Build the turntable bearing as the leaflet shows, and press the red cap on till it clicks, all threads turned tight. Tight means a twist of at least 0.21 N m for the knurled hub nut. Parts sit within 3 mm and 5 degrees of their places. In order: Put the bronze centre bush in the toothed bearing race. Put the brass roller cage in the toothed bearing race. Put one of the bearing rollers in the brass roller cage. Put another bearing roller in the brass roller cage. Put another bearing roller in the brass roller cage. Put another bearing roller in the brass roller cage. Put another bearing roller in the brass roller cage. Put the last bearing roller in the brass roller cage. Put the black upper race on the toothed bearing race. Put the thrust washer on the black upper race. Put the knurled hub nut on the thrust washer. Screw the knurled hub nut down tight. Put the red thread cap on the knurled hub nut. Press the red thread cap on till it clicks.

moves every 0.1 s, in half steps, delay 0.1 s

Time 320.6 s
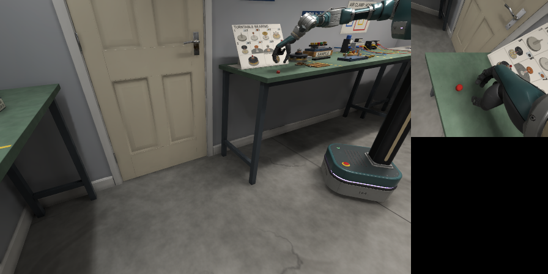C530 R610545561501600500407501536031t515524625i524570625m506570626r490540566l478539559e696490606

R487540477
R497528497
hold
hold
R504498499
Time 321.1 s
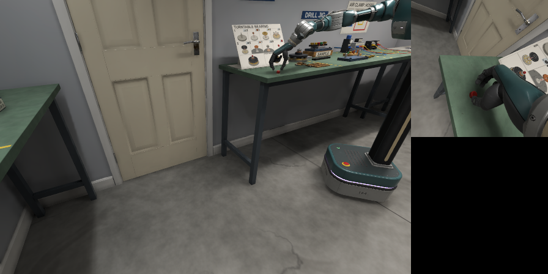C530 R605553554500600501405500531031t515524625i524570625m506570626r490540566l478539559e695494597

hold
hold
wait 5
R503500501
hold
hold
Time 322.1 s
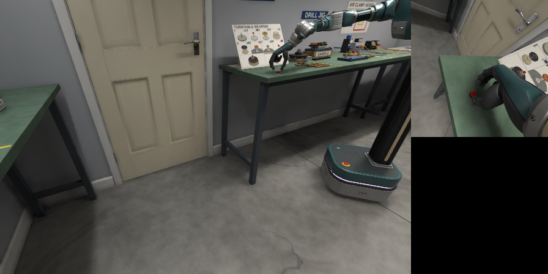C530 R605553554500600501405500532031t515524625i524570625m506570626r490540566l478539559e695495598

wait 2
R506502500
R508506499
R509510501
R509510501
R509510501498500501500
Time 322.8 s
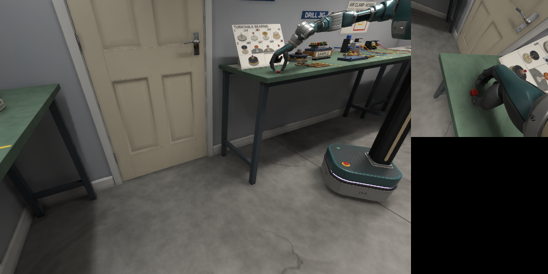C530 R606554555500600501405500532031t515524625i524570625m506570626r490540566l478539559e695495599

R506510500
R504510499
R501510497
R501510497
R502510499
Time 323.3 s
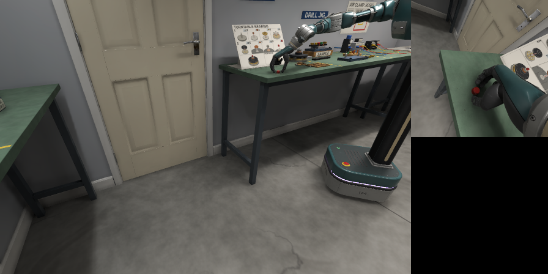C530 R607557555500600500405500532031t515524625i524570625m506570626r490540566l478539559e696497600

R502512499
R502498499
Rm501500500
hold
hold
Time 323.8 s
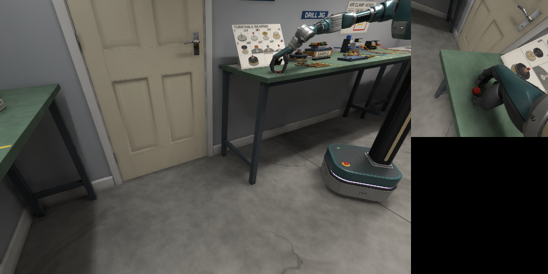C530 R607558555500600500405500532031t515524625i524570625m507570625r490540566l478539559e696498599

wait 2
R504498499
R504498499502498499500t500504500i500497500m499497500
Rt500506500i500495500m499495500
Ri500495500m500495500
Rt500505500i500495500m500495500
Rt500505500i500495500m500495500
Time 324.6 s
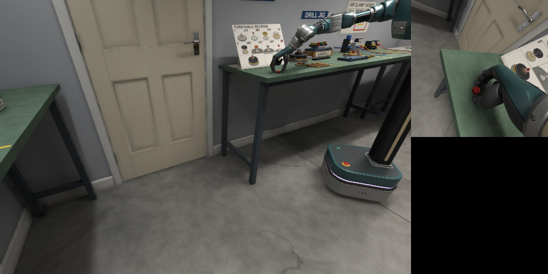C530 R607557555500600500405500531022t515529625i524566625m506565625r490540566l478539559e696497599

Rt500505500i500495500m500495500
Rt500501500i500499500m500494500
Rt500504499i500498499m500499499
Rt501509497i499495498m500498498r500500498l501501499
Rt501512496i499494498m500498498r500500497l501500497
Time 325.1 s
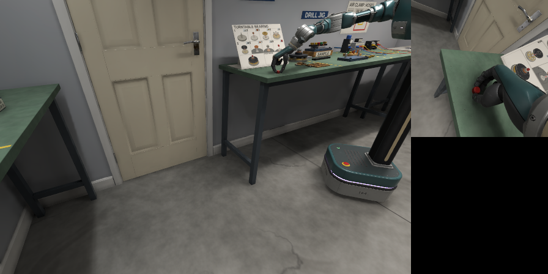C530 R607557555500600500405500531014t515531625i524562626m506559626r490540566l478539559e696497599

Rt501510497m500497499l501500497
Rm500496498r500500497l501500497
Rr500500497
Rl500500498
Rm500497499r500500497l500500498
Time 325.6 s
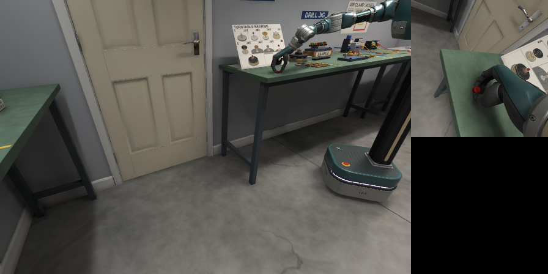C530 R607557555500600500405500531012t515533624i524562625m506559625r490540562l479539556e696497599

R504494499
R504474499r500501497l500501498
R506450504
R517428521500502500500
R531420542500504500500i499493498r500501499l500501499
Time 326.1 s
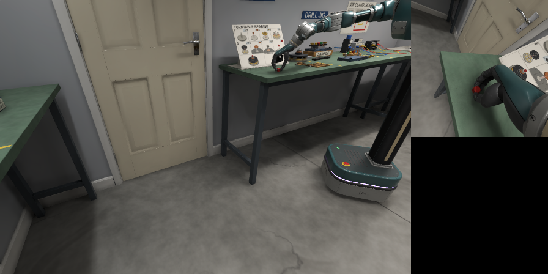C530 R607553555500600500405500531012t515533624i524562625m507560625r490540558l479540553e696495601

R544430565500506500500t502510497m499496499e520464580
R556448581500508500500t502512497i499492498r500501499l500501499e531472593
R563468592500510500500t502513496m500495498r500501499l500501499e541482598
R566478595500508500500t502514496e549488597
R566486595499508498500i498491497r499501499
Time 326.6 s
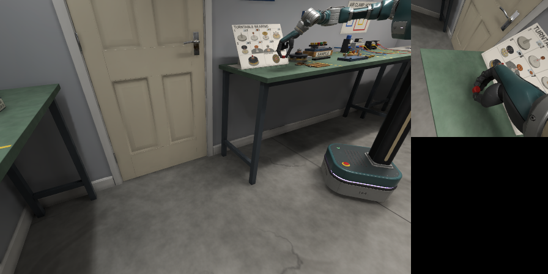C530 R619537572499600500407499536012t515534624i524562626m506559625r490542557l478541551e702488622

R566486595499508498500r499501499
R565486593500510500500
R565486593500510500500e569494574
R565488593501508497500e574490570
R565486593501508497500t502511496i498492497m500496498e579490566
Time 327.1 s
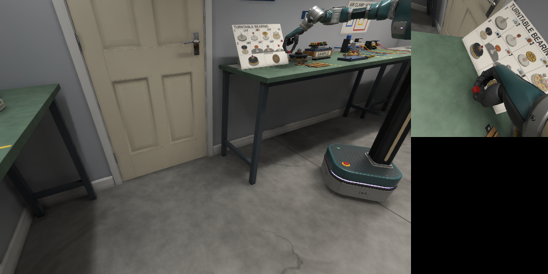C530 R635534596499600500410499543011t515534624i524562626m506559625r490543556l478542551e719486644

R565486593500508500500t501509497i498493498m500498499e586492564
R565486593500510500500e585492555
R565486593500510500500e589494550
R565486593502508499500e594492546
R565486593502508499500e593490537
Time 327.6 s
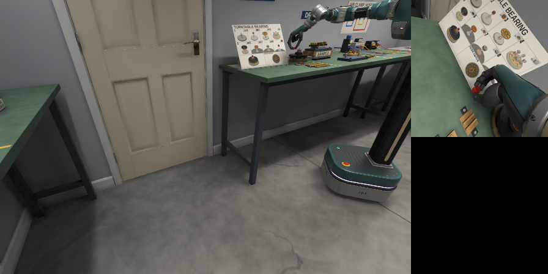C530 R652531621499600500414500550012t515533624i524562626m507559625r490543556l478542551e740484659

R565486593499508498500
R565484593499510498500
R567486592500508500500
R565486593502508499500
R565486593502508499500
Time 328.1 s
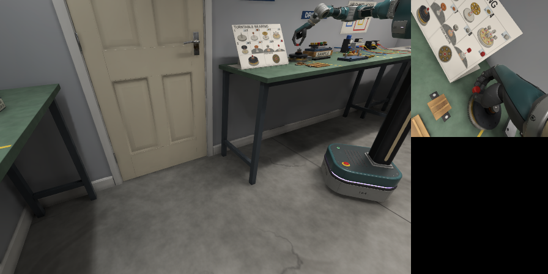C530 R668527645499600499418500557012t515534624i524562626m507559625r490543556l478542551e765482667

R560490584500508500500
R554494574500508500500
R536508550
R519516527
R507514506500502500500
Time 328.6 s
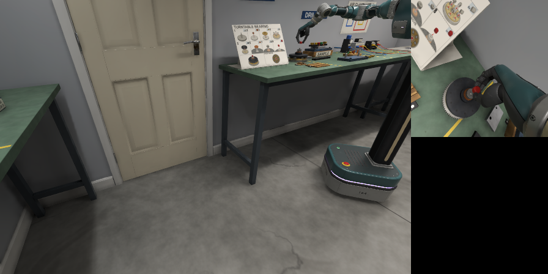C530 R682526666499600500421500562012t515534624i524562626m507559625r490543556l478542551e784481668

R502506499
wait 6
R500498496
hold
R500498496
hold
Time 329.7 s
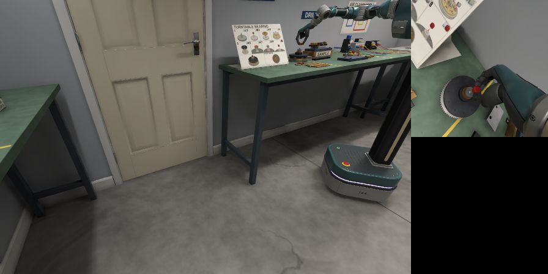C530 R683528667500600500422500562012t515534624i524562626m507559625r490543556l478542551e785481668

hold
R501500497
R499504496
R499508496
R499510498
R499510498
R499510498
